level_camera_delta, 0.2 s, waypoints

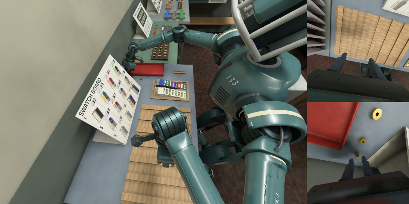R -236 669 766, -39 88 -25, 55 0 -84, 24. L 21 484 151, 1 100 0, 13 0 99, 66. Base. Camera 1515, -4 79 61, 100 5 0

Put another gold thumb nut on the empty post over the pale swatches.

R500507501 B500500500
